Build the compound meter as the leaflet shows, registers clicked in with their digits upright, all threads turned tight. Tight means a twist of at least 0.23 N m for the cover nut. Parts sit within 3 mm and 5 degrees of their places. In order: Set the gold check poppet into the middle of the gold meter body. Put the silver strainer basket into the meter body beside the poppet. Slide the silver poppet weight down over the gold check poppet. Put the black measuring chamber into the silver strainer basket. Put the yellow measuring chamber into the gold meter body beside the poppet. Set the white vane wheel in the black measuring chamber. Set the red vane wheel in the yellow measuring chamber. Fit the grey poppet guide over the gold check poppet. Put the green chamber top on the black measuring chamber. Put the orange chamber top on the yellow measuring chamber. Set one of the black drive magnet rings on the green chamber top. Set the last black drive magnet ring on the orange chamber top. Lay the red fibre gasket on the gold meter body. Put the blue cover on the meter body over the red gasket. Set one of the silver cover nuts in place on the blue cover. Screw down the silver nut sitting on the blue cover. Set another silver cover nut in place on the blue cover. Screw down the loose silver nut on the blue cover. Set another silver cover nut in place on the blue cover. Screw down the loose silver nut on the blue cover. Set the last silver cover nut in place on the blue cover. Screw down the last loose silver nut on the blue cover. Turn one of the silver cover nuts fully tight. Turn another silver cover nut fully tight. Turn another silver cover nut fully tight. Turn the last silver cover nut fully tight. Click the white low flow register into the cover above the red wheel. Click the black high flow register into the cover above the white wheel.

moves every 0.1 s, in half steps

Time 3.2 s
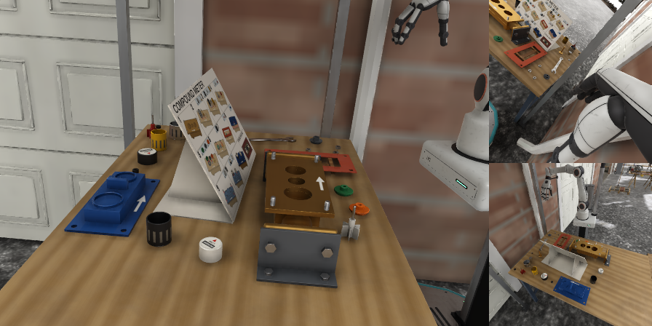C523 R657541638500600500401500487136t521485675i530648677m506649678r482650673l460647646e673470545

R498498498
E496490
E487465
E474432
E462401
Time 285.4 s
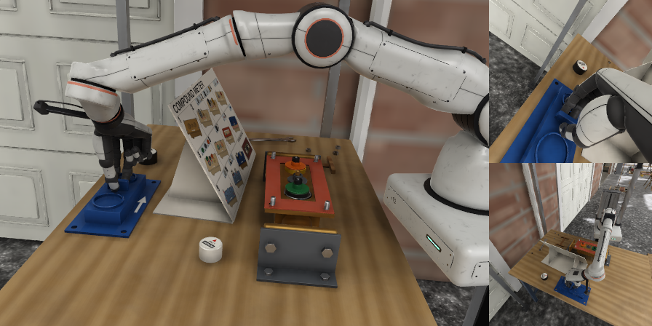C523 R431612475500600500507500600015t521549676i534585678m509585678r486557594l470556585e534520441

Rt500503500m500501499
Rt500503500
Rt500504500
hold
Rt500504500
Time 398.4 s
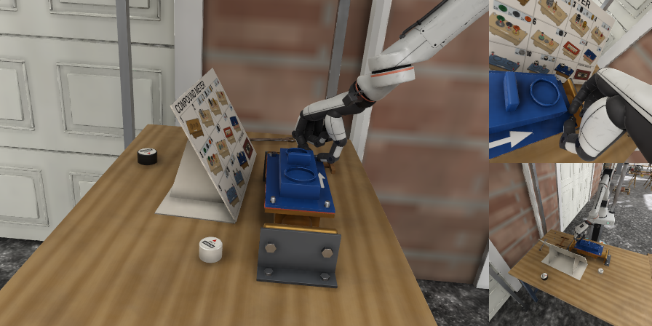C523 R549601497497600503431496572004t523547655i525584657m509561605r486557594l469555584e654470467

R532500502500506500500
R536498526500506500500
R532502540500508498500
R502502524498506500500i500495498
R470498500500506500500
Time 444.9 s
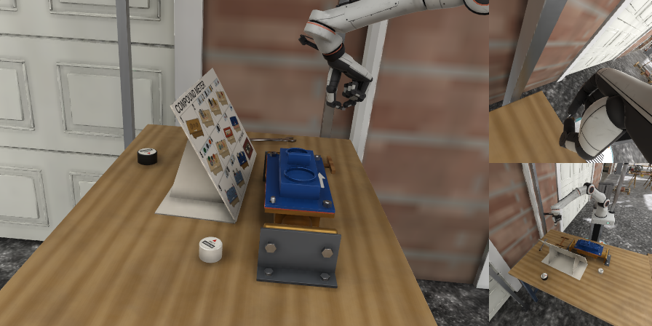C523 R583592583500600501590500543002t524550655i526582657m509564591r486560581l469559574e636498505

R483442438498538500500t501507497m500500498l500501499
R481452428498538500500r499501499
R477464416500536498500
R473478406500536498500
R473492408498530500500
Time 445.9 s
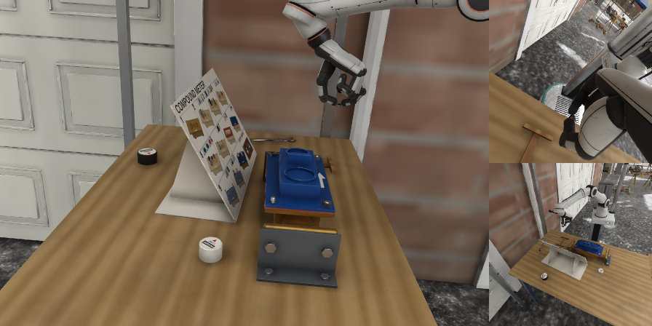C523 R571581547500600500600500491002t525550655i526582657m509564589r485561580l468560572e629501498

Rt500504498i500496498
Rt500503499i500497499m500499502r500500502l501499502
Rm500499504r500499503l501498503
Rm500499504r500499503 B502502500
Rm500500503r500499502l501499502 B505508500
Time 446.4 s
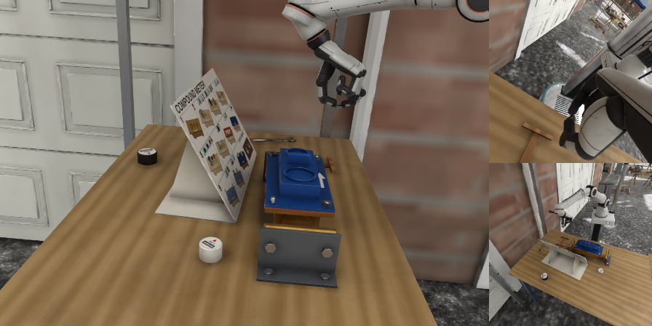C523 R571581547500600500600500491001t524550655i525582657m509563592r485560582l469558575e628501497

R502498496 B511516500
B517524500
B522531500
B526537500
B530543500
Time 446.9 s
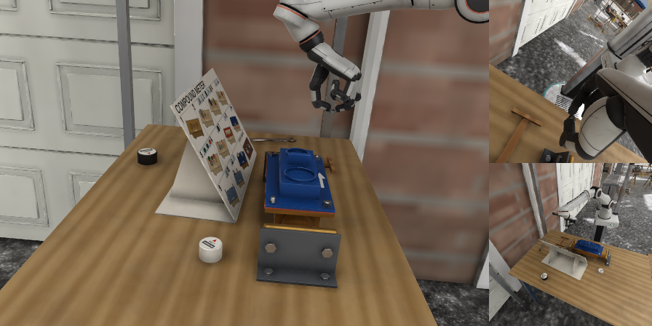C523 R563581532500600500600500491002t524550655i525582657m509563594r486559584l469558576e621501482

B533547500
B535550500
B538554500
B539556500
B539556500
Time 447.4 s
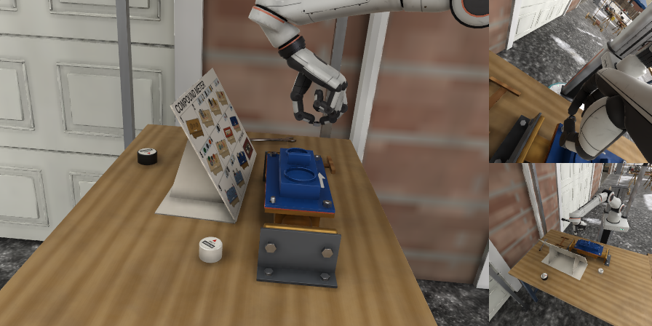C523 R547581501500600500600500491002t524550655i525582657m509563594r486559584l469558576e605501452

B538555500
B537553500
B536551500
B533547501
B529542501
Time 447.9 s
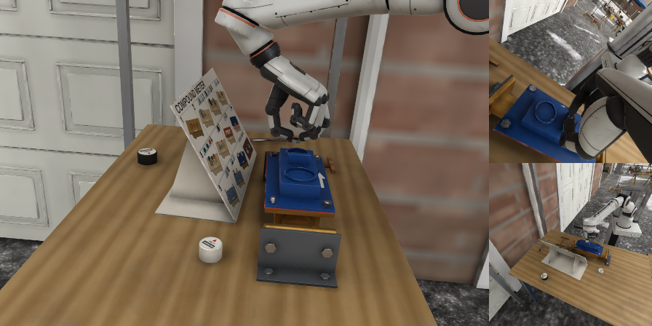C523 R531581470500600500600500491002t524550655i525582657m509563594r486559584l469558576e589501420

B525536500
R504498502500500500500 B521530500
B516522500
B511515500
B505507500
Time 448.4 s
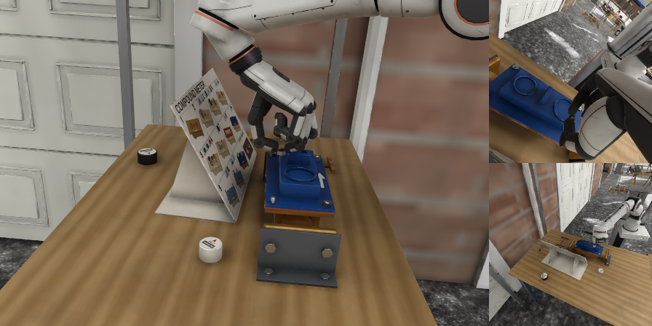C523 R523581454500600500600500491002t524550655i525582657m509563594r486559584l469558576e580501404

hold
hold
R498488484500506500500
R492480464500512500500
R485488444500520502500
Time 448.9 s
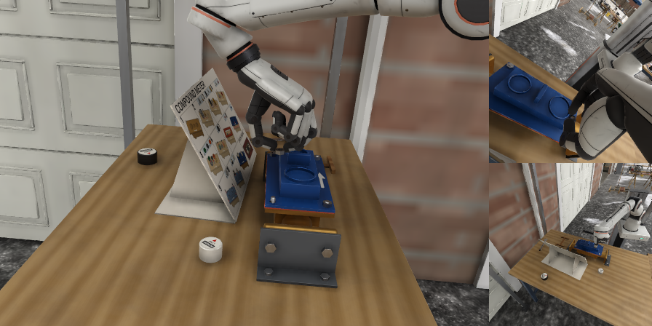C523 R522579450500600500599500487002t524550655i525582657m509563594r486559584l469558576e580501403

R483508430500528502500m500500501r500500501
R485532434500532500500t501504498i501496498
R487548446498532500500m500500499r500500499l501500499
R494558464498528500500t501505498i501495497m500500497r500501497l501501498
R498556480498522500500t501506498i501494497m500501496l500501497
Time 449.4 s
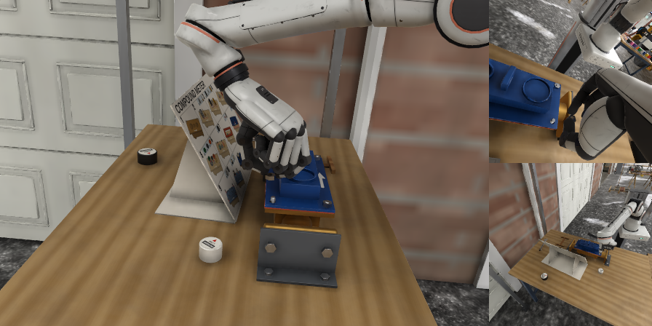C523 R518588435501600501592500461002t525550655i526582657m510563593r486559583l469558575e577504401

R502546492498514502500r500501497
R502532498498508504500t501507497m500501498r500501498
R502516500500504502500
R502504500
Rt500505498i501495498l501501499
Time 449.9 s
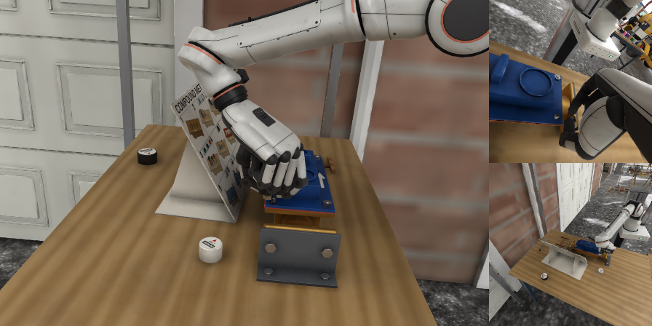C523 R517596434501600500588500453002t525550655i526582657m510564590r486561580l469559573e576507402

Rt500503498i500497498m500499501l501500501
Rm500499503r500499502l501499502
R504498502m500499504r500499503l501499503
R508498508
R508498510
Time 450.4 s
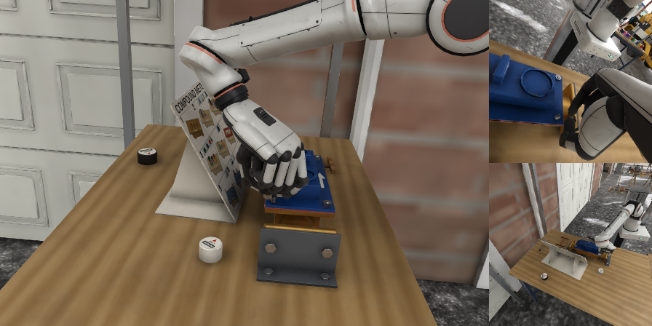C523 R518596435500600500589500454002t525550655i526582657m510563593r486560583l469558575e577506403

R508498508
R508498508
R508498510m500500501r500499501l501499501
R506500510
R506500508
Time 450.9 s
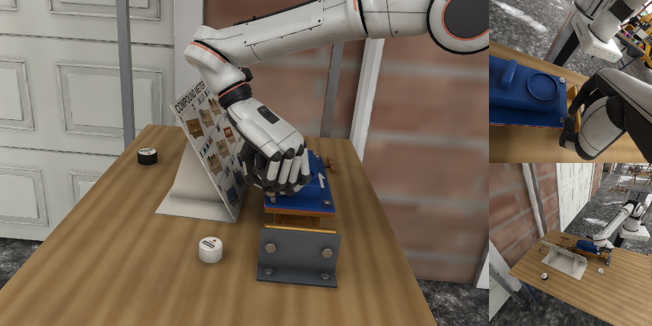C523 R519596438500600500589500454002t525550655i526582657m510563594r486559584l470557576e577506404

R508500508
R508500508
R508502508
R506504506
R504504502
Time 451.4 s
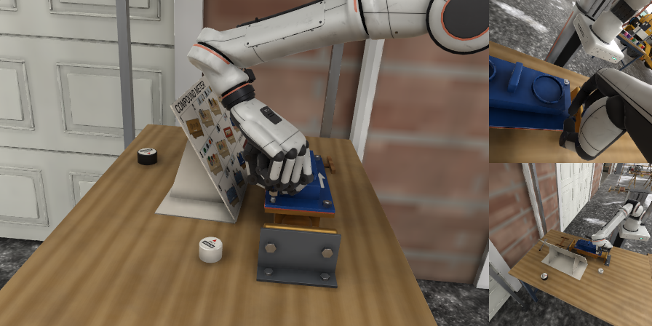C523 R521597440500600500589500454002t525550655i526582657m510563594r486559584l470557576e578506405

R502504500
R500502498
R502502498
R502502498
hold
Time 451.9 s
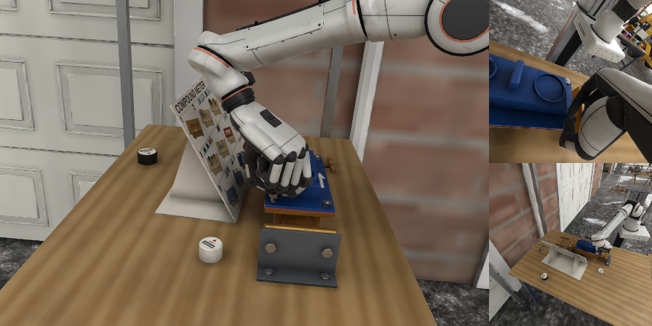C523 R521599440500600500589500454002t525550655i526582657m510563594r486559584l470557576e577507405

R502500498
R502502498
hold
R502502498
R502502498
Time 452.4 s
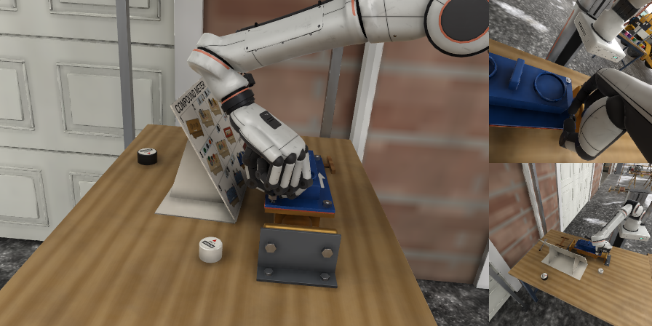C523 R521600440500600500589500454002t525550654i526582656m510563594r486559584l470557576e577507405

R502498498t500504499
Rm500500499r499501499l500501499
Rr499501498
Rm500500498
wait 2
Rt500503499i500497499l500500499
Rt500501500i500499500l501500500
Rt500499500i500501500l500500501
Rt500498500i500502500l500500501
Rt500497500i500503500
R502498498t500497500i500503500
Ri499503500m500499505r500499503l501500502
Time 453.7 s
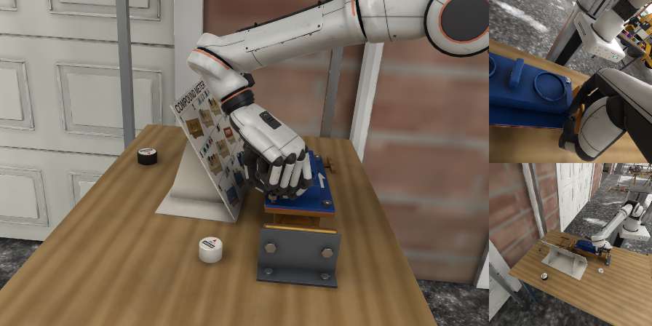C523 R521600440500600500589500454005t525547655i526584657m510563592r485560583l468558575e577507405

Rm499499508
Rm499500509r501496505l502497505
Ri500501500m499500507r501497505l501497505
Rm500500503r500498505l501499505
R500500496498500498500m500500503r500500503l500500503
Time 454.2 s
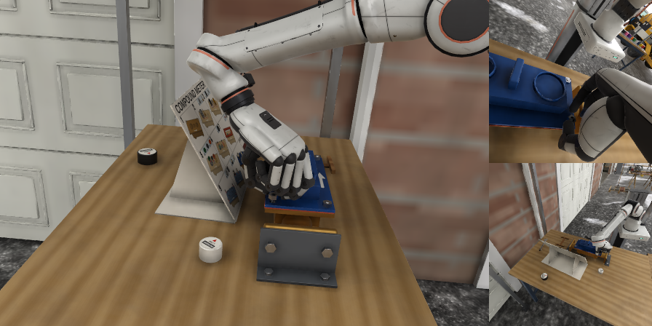C523 R521599440500600500589500454008t525546655i525588657m509561603r486556590l470555582e577507405

R496502494496500496500m500500503r500500503l501500503
R494506490496500494500r500501502
R498506492r500501502
R502508496
R502508498m500501500
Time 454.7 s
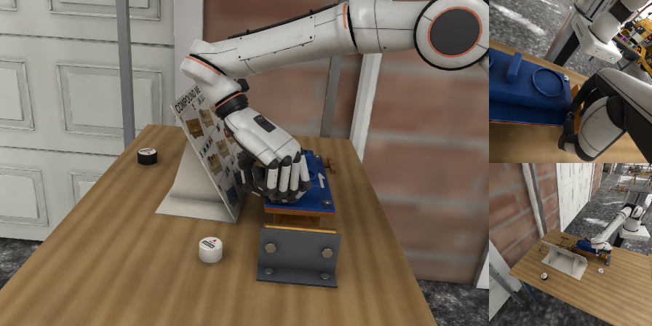C523 R520601438504600498589496454008t525546655i525588657m509561605r486557593l470555585e575512405

R502508500
R502506500
R502498498
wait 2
R504498500
Ri500499500
hold
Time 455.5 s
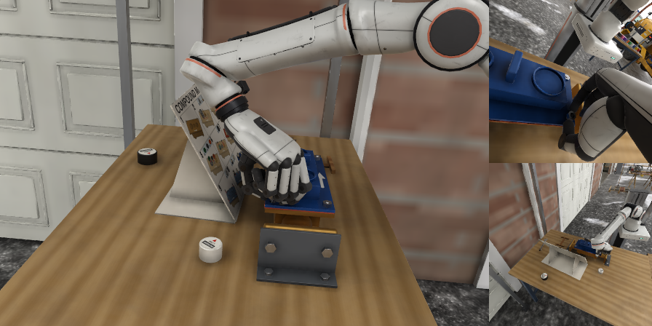C523 R520602438504600498589496454008t525546655i525588657m509562605r486557593l470555585e575512406

R498498494
R492496480t501511495i502489495m500500498r500500499l500500498
R496494480t502524489i504478488m500500495r500500496l500500496
R518494500t504532482i506471481l501500496
R530496526500500500500t504521489i504481489m500500495r500500496l501501496
